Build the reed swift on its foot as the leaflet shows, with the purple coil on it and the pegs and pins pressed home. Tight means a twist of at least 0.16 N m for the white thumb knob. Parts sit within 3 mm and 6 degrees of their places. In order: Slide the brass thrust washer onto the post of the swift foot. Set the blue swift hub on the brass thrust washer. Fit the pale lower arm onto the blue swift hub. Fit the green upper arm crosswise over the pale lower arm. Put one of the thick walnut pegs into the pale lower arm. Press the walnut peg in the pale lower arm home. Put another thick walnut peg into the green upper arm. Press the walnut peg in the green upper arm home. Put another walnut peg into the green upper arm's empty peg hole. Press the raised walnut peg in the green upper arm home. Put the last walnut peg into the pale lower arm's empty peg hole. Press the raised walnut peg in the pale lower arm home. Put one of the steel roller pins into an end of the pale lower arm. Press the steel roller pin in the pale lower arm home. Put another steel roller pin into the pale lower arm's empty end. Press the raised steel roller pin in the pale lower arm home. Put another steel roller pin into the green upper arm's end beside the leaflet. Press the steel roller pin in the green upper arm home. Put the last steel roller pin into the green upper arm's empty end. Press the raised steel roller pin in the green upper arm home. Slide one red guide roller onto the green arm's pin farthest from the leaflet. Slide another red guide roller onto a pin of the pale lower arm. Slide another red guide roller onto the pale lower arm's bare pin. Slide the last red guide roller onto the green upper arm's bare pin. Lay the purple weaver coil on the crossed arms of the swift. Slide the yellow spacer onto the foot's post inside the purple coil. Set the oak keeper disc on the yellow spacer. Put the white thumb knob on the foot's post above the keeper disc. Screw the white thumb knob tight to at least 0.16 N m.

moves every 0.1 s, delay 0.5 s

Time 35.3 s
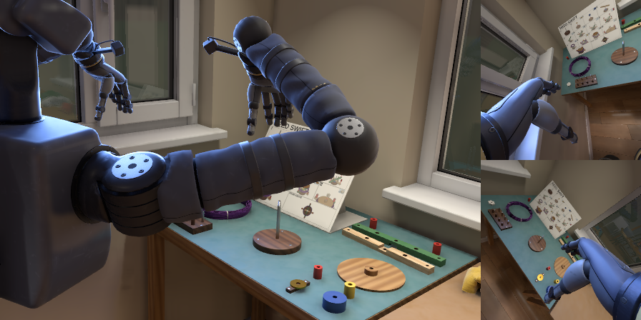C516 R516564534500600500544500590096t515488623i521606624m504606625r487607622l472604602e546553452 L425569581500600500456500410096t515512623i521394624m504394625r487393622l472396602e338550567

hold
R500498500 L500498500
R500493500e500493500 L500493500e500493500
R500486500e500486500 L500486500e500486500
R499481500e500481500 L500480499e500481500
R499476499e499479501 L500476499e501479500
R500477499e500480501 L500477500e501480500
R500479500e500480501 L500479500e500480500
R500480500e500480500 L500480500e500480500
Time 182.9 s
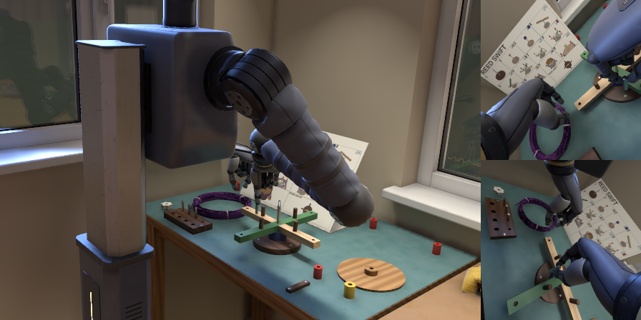C516 R519630598500600501512499599000t515537624i517555626m507545563r490542556l478542551e563599509 L507631629500600500412500452010t515470624i515435626m507456574r490460566l478461560e407602621

R537504475499509499500e506484466
R529510480500508500500e501489472
R521514485500506500500 L499500501
R511514492
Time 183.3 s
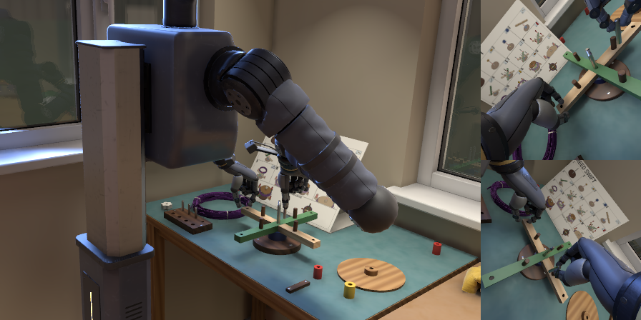C516 R540628584499600501529500596000t515537624i517555626m507545563r490542556l478542551e570594492 L511644621501600500408501462010t515470624i515435626m507456574r490460566l478461560e408605617

R503512498500502500500
R500508501
hold
hold
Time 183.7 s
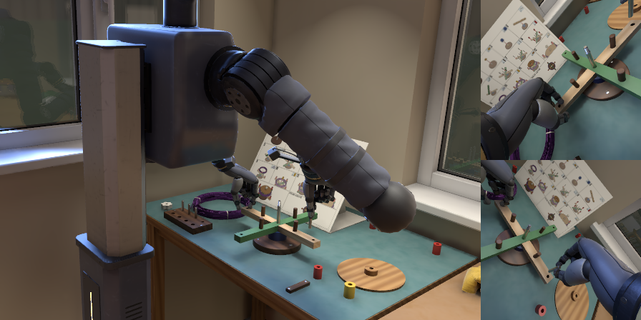C516 R555631575500600500542500591000t515537624i517555626m507545563r490542556l478542551e573587477 L511645621501600500408501462010t515470624i515435626m507456574r490460566l478461560e408605616

hold
hold
hold
hold
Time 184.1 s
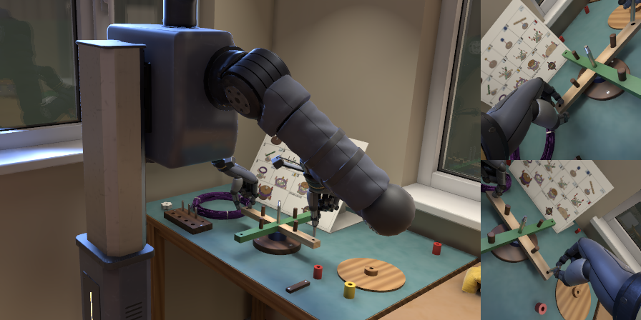C516 R557636574500600500544500590000t515537624i517555626m507545563r490542556l478542551e572587474 L510645621501600500408501461010t515470624i515435626m507456574r490460566l478461560e407605617

R499501499501500499500 L501500501
R498503498502499498500t502510497r500501500 L502501501500500501500
R499504498 L502501501
R499504498501500500500
R499504499 L500500500
R500504500 L500501500
R500503500 L499502500
R500503500 L499503500
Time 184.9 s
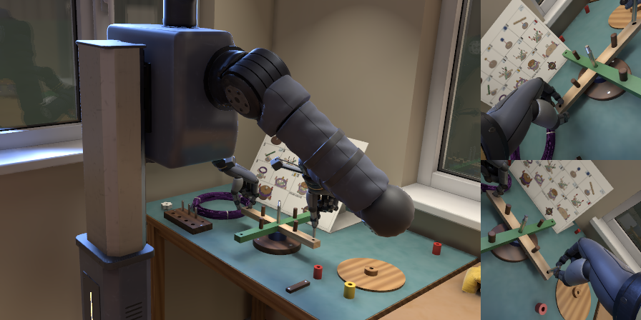C516 R557636574501600501544498590000t515537624i517555626m507545563r490542556l478542551e571588473 L511645622501600500408501461010t515470624i515435626m507456574r490460566l478461560e408605617

R500504499 L499503500
R500504499 L499504500
Li500500499
hold
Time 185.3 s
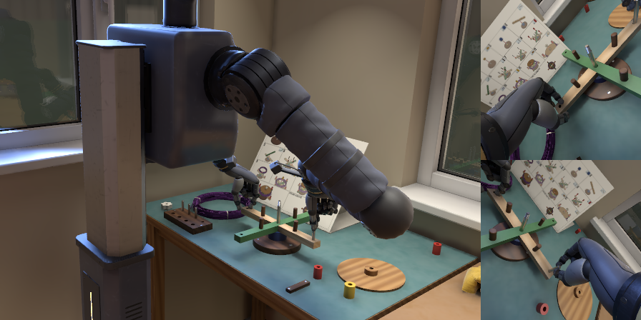C516 R556638573501600503543497590000t515537624i517555626m507545563r490543556l478542551e570588472 L511645622500600500408500461010t515470624i515435626m507456574r490460566l478461560e408605617

hold
hold
Li500500501
hold
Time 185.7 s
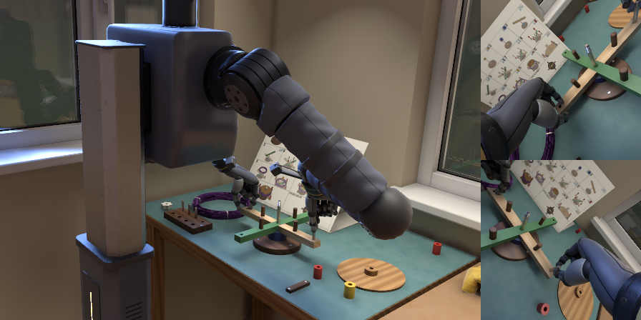C516 R556639573501600503543497590000t515537624i517555625m507545563r490543556l478542551e570588472 L511646622501600500408501462009t515470624i515436626m507456574r490460566l478461560e408605617

Li500499501
hold
Rt502508498i501492498
R500500500t500503499i500497499 L500501500
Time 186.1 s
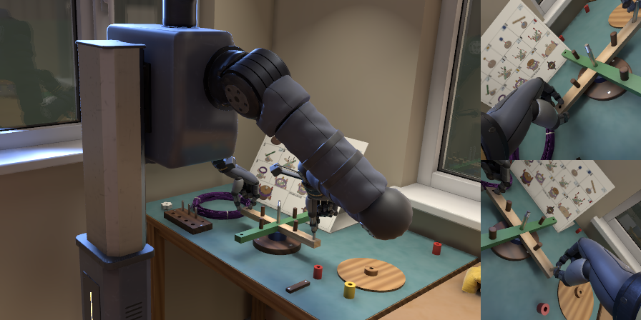C516 R556639573501600503543497590000t515537624i517555625m507545563r490543556l478542551e570588472 L511646622501600500408501462009t515470624i515436624m507456574r490460566l478461560e408605617

R500499500t500499500i500501500 L500500500
Rt500498500i500502500 L500500500
R500498500t500497500i500503500
R500494500t500496500i499504500
R500490499i499505500m500499505r500498503l500499501 Li499499500
R499487497m500499504r500497504l501498505
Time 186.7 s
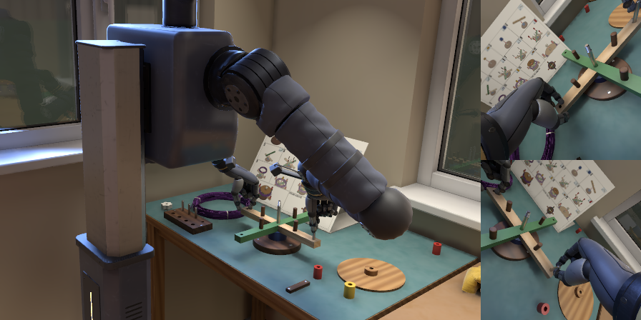C516 R556639573501600503543497590000t515536624i516555626m507545563r490543556l478542551e570588472 L511646622500600500408500461009t515470624i515436625m507456574r490460566l478461560e408605617

R497486495m499499508r500498507l500499504
R496491491l500499503
R495498490m500501504r500499503l500500502
R497503493m500500502r500500502 Li500501500
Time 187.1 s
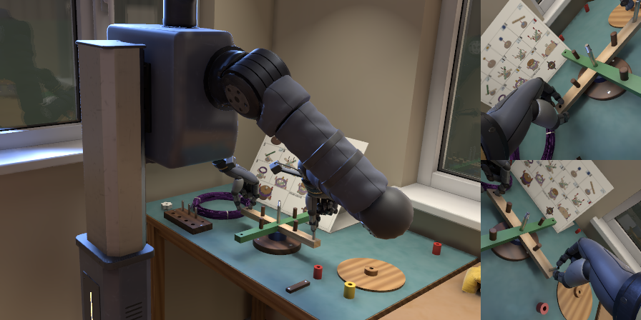C516 R556637573501600503543497590004t515532624i516559626m507545563r490543556l478541551e570588472 L511646622500600500408500461010t515470624i515436626m507456574r490460566l478461560e408605617

R499506498m500500502r500500502l500500502
R501508501m500500502 L500501500
R503509502m500500502r500500502l500500502 L500503501
R503509501 L500505501
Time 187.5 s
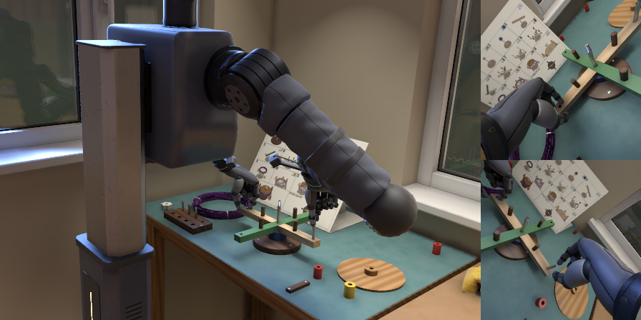C516 R555633570501600503543497590006t515531624i516562626m506543570r490540563l478540556e571586470 L511646622500600500408500461010t515470624i515435626m507456574r490460566l478461560e408605617

R502509499i500502500l501500501 L499507501
R502511499i499504500 L499509501i499497501
R503512499i499505501 L499511501
R502512498i499506502 L498511501i499496501
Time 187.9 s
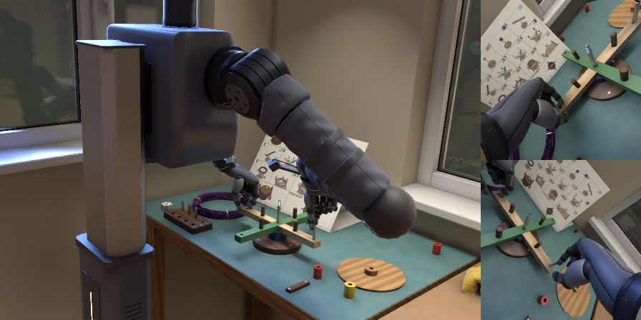C516 R555635569501600503543497590006t515531624i516561626m506543573r490540565l478540558e570586469 L511645622500600500408500462009t515470624i515437625m507456574r490460566l478461560e408605617

Ri499507502
Ri499508502 Li499494502
Ri498508502 Li499494502
Ri498509503 Li499493502
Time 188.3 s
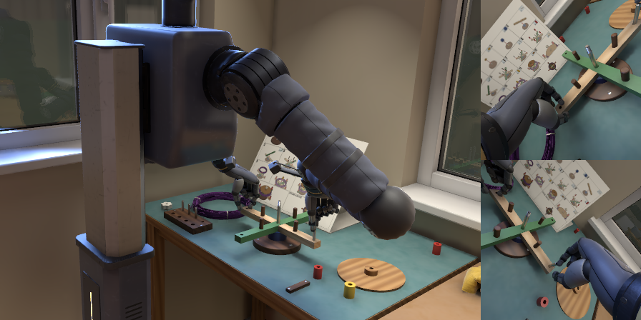C516 R556637569502600504543496590005t515531624i516559624m506543574r490540566l479540559e570586468 L511646622502600501408502462008t515470624i515438625m507456574r490460566l478461560e408605617

Li498492502
Ri498509503
Li498491502
Ri499508501
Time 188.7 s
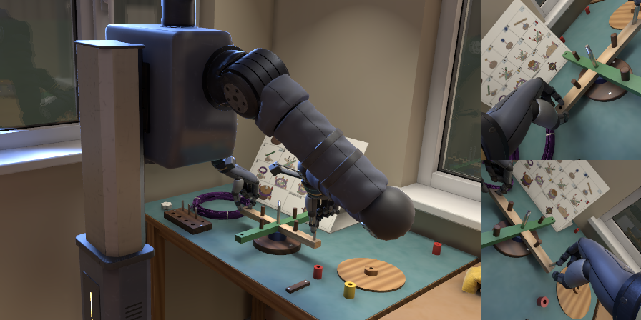C516 R556637569502600505543495590005t515531624i516559624m506543574r490540566l479540559e570586468 L511646622502600501408502462008t515470624i516439625m507456574r490460566l478461560e408605616

Li498490501
Ri499506501
Ri499505501
Ri499504501 Li498491502
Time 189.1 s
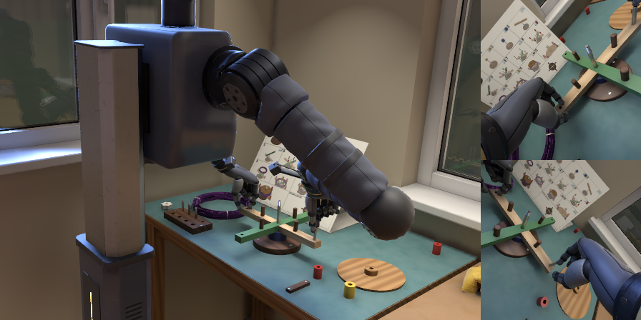C516 R556636569502600505543495590006t515531624i515562626m506543574r490540566l479540559e570586468 L511645622502600501408503462008t515470624i515438625m507456574r490460566l478461560e408605616

R501509499t500498500i499506501 L499510501t500498500i499498501
R501507498 L499507501t500496499i500501500m500500499l500500499
R501505498 L500504500t501491498i501506499m500500497r500500498l501500497
R500500498i499503500e503497502 L500501500t501491497i501507498r500500497
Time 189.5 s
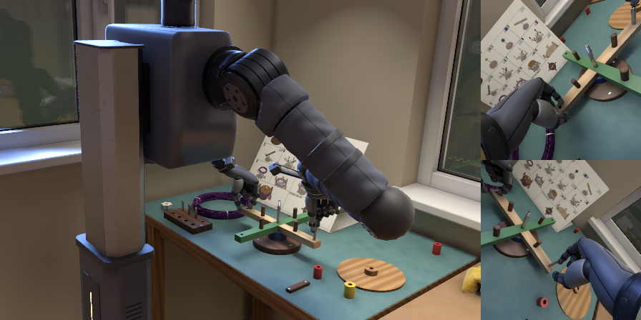C516 R556637569502600505543495590008t515531624i515564626m506543574r490540566l479540559e570586468 L511646622502600501408502462009t515470624i515437625m507456574r490460566l478461560e408605616

R499496499e504496503 L499498500m500500497r500500497l501499497
R499492501i500499499 L499493500t500496499i500504499m500500497r500500497l501500497
R498490502500498500500i501496499 L498488501500499500500m500500497r500500497l500500498
R497493504500494500500i501496499 L490486505500497500500i500501500m500500497r500500497l500500498
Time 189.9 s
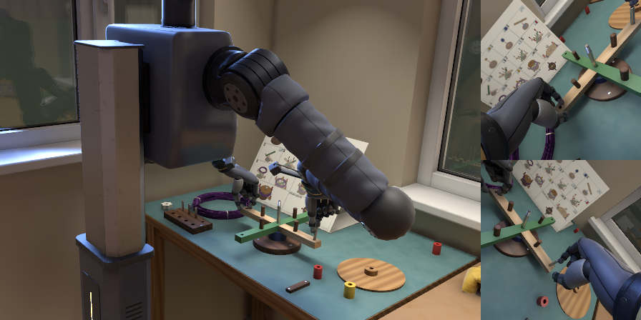C516 R556636569502600505543495590011t515529624i515567626m506543574r490540566l479540559e570586468 L511645622502600501408502462005t515468624i516438624m507456574r490460566l478461559e408605616

R496498508499490500500i500497500 L480487510500494500500t499509503i499493503m499499503r500500503l500500503
R494505512499486500500i500498500 L469490515500492500500
R493510512499484500500 L461493520500490500500i499494502
R494514510499484500500 L457495522500489500500m500500502r500500502l500500502e459470503
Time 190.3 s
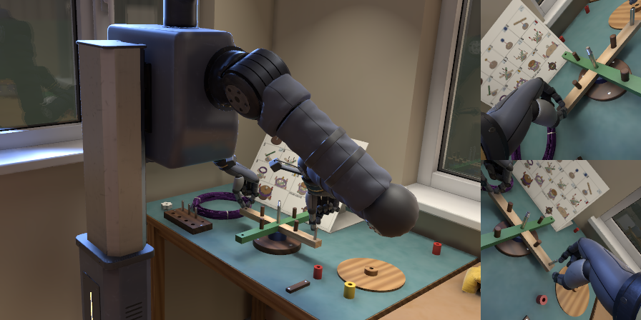C516 R556635569501600503543497590012t515529624i514569626m506543574r490540566l479540559e571585468 L511644622500600500408500462000t516460621i516444623m507456570r490460562l479460556e408605617

R496515508499484500500 L456497522500488500500r500500502l500500502
R498514505499486501500 L455500522500488501500t500501500m500500501
R499513502499489501500 L455502522500489501500m500501501
R500513500 L457505522500489500500
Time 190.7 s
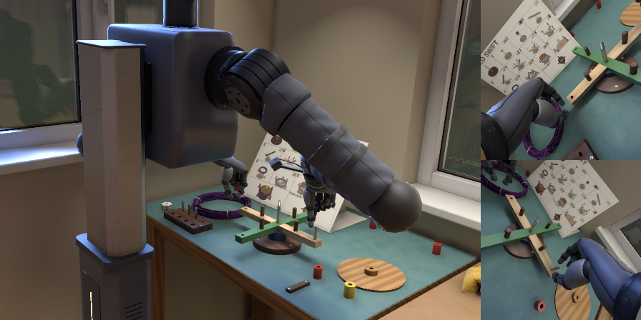C516 R553635572501600502527498596010t515529624i515565625m506543574r490540566l479540559e573584471 L500638627500600500412500452005t515467624i516439626m506455571r490460564l479461557e401601618

R500512499 L460507520500489500500m500501501
R499508499500500500500 L466511516500491501500m500500501
L475514512501493501500
L487514507501496500500
